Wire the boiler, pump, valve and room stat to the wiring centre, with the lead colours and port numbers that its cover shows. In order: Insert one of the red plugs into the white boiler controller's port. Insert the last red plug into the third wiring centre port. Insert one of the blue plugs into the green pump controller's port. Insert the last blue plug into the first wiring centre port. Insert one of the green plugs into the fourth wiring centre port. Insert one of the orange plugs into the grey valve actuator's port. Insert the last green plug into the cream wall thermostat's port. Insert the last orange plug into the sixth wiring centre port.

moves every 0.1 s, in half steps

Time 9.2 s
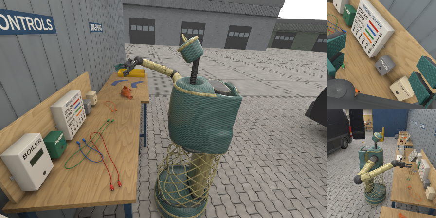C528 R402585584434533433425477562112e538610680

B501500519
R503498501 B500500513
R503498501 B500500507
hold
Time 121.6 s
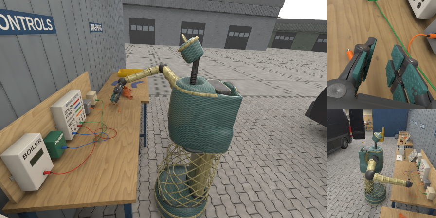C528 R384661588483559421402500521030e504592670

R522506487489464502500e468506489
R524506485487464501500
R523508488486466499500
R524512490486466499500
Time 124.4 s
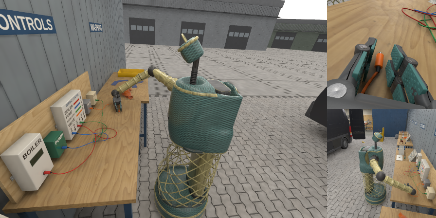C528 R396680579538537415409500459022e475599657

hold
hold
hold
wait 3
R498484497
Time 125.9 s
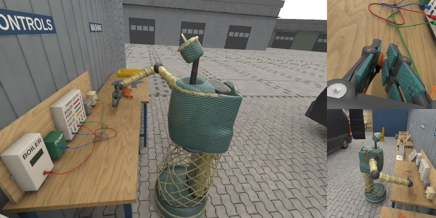C528 R390663568503549413400501497014e490591664

R482484462513536502500
R482488462512538500500
R482490462511538498500
R480492463509536499500
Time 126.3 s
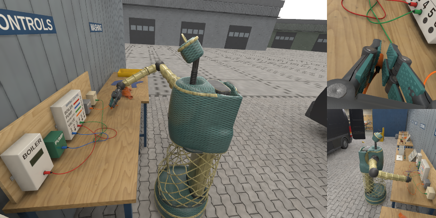C528 R386661560479556420403500525014e493584664

R480494463509536499500
R480496463506538499500
R481496465502538499500
R481498465500538500500
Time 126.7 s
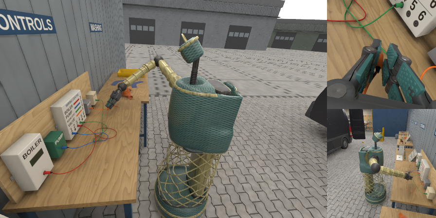C528 R381660552459559431414500551014e490571659

R482500466498538501500
R482500466498538504500
R482498466494538506500
R482500466495538508500e453452442
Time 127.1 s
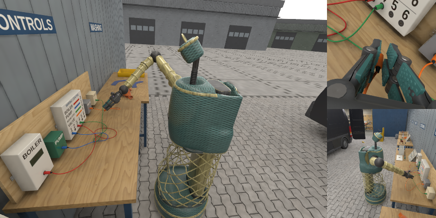C528 R378660546441556442430500571014e482558648

R482504466494536509500e448458438
R481504465493536511500e444472438
R481504465493536511500e440486440
R478506464494536513500
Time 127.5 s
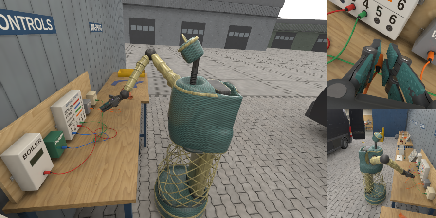C528 R373661539424549458452500588014e470551635

R475508463494536513500
R473510460496534512500
R472514461497532511500
R469518465499530510500e429514417
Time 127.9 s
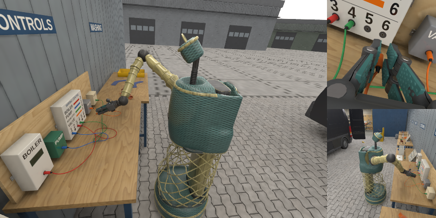C528 R367664530410540480479500598014e454553619

R469522472500524507500e440516424
R473520479499514503500
R481516488
R490508495
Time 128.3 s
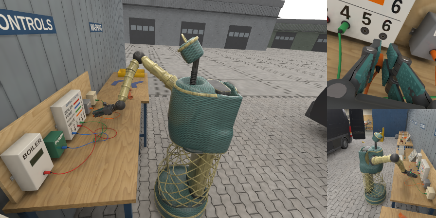C528 R361667527408538489488500599014e445556608

R499504498500500500500
R502500499
hold
hold
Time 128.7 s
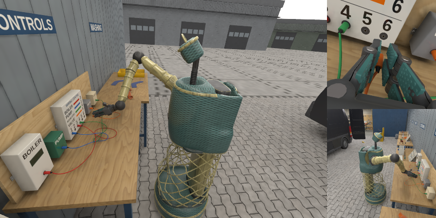C528 R361668526408537489488500599014e445557607

R501500502
hold
R501500502
R501500502
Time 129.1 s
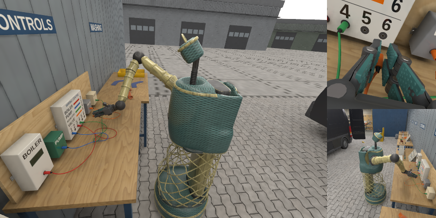C528 R361668527408538489488500599014e445557608

hold
hold
hold
R489500497
R478500495
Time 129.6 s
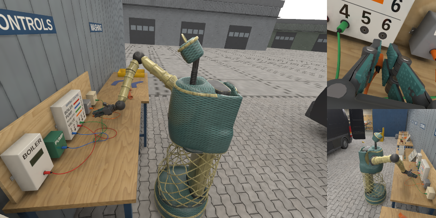C528 R361668527408538489488500599014e445557608

R468500494
R461500493
R464500494e490500483
R471500494
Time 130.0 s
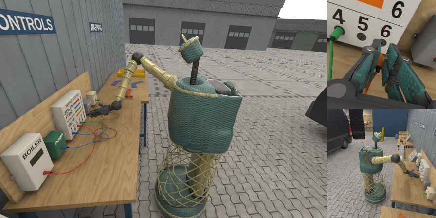C528 R353668526408538489488500599014e442558605

R476498496
R481498495
R484500496
R486500497
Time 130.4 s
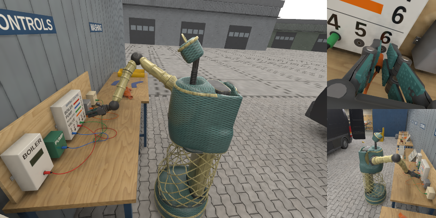C528 R348668525408538489488500599014e441558603

R489500497
R490498499
R490498499
R492498498
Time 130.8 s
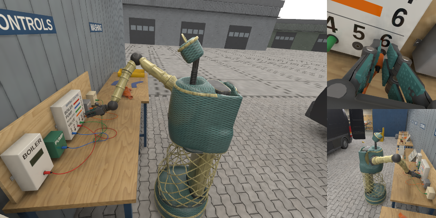C528 R346668525408538489488500599014e440559602

R489500497
R486500499
R480500498499500503500
R475502497499500505500
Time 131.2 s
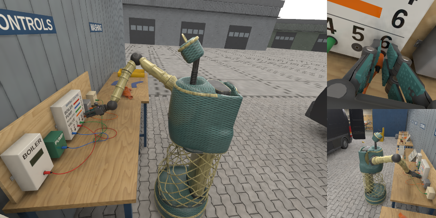C528 R344668524408538488488500599014e440559602

R474502495
R476500496500500504500
hold
hold
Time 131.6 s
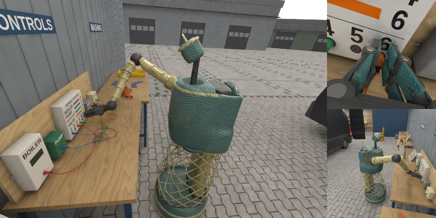C528 R343668524408538489488500599014e440560602

hold
R484500496
R489500497499500503500
R496500498
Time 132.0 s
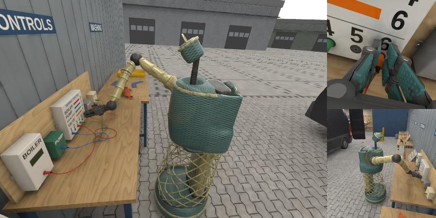C528 R343668524408538489488500599014e440560602

R501500497500500500500e500494496
R503498501
hold
hold
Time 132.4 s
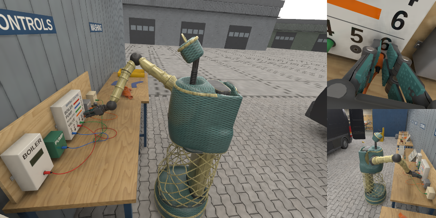C528 R343668524408538489488500599014e440559601

R504500500500500500516
hold
hold
hold
R499498498
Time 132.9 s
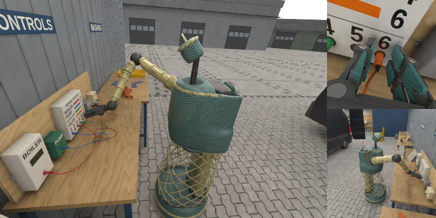C528 R344668525408538489488500599030e440559602

hold
hold
R501500497
hold
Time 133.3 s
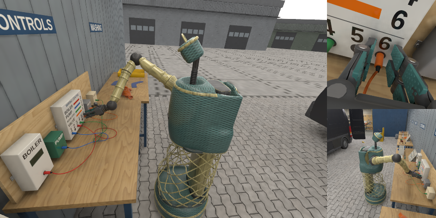C528 R344668524408538489488500599030e440559601

hold
R510490501
R525480503
R545466505500500493500
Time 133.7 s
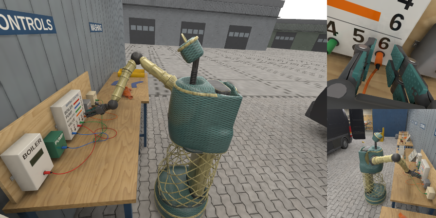C528 R348665525408539489488500599030e441557603

R561456508502500485500e546430507
R562448507504500476500e559406493
R562450507505500469513e565392477
R566452509504502465500
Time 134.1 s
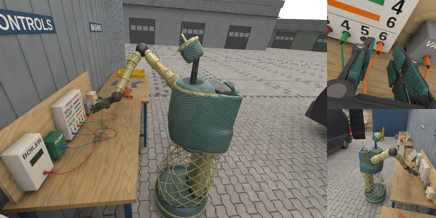C528 R361655527417555490488500599042e453539602

R572452510504502465533
R578452509503500475500e584398456
R577454507501500483526e580416466
R566462509502502487500e567436476
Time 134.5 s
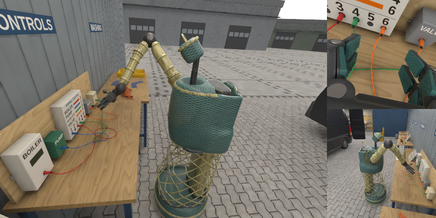C528 R378645528427568491488500599081e470518595

R554470507502502492500e555452483
R537480503501500495500e540466485
R522488501
R510494501501500497500
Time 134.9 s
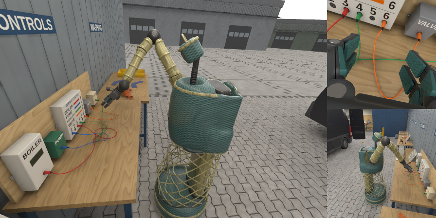C528 R385641529429570491488500599081e479511593

hold
hold
hold
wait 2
R501500497
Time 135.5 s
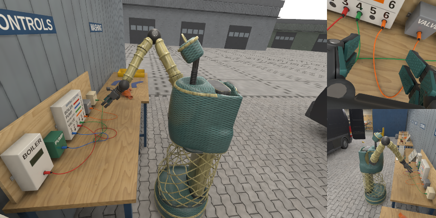C528 R385641529430571491488500599081e480510592

hold
hold
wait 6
R501500502
hold
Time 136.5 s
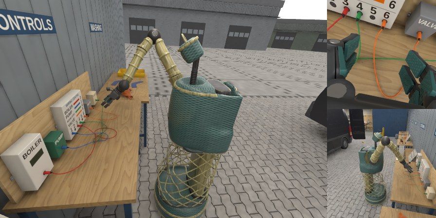C528 R385641529430571491488500599081e480510592

done
